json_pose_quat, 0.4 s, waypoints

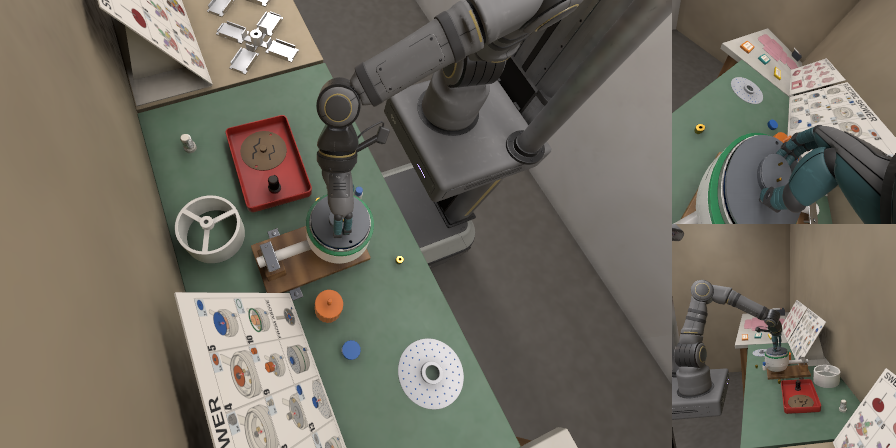R 428 205 150, -1 1 -100, 37 93 0, 38, tips 13 13 104, 20 64 105, 5 63 105. Base. Camera 575 450 804, -19 -33 -92, -93 37 5
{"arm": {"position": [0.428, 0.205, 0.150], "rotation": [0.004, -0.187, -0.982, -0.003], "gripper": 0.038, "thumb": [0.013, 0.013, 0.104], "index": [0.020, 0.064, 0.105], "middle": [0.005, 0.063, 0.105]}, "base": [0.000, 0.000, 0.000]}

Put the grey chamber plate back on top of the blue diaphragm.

{"arm": {"position": [0.429, 0.205, 0.139], "rotation": [0.008, -0.190, -0.982, -0.003], "gripper": 0.023, "thumb": [0.015, 0.034, 0.100], "index": [0.018, 0.052, 0.103], "middle": [0.006, 0.053, 0.103]}}
